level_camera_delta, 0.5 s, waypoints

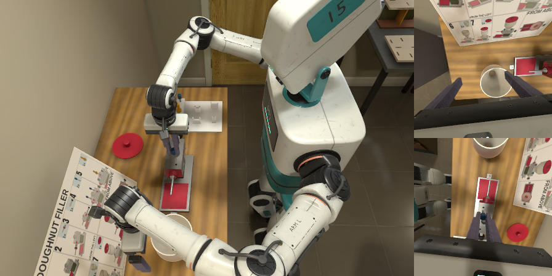R -150 825 571, 0 100 1, -100 0 5, 15. L -200 827 259, 0 100 0, -3 0 100, 128. Base. Camera 1864, -3 80 60, 100 4 0

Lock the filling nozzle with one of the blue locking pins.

R500509496499499501485 L500500500500500500500 B500500500
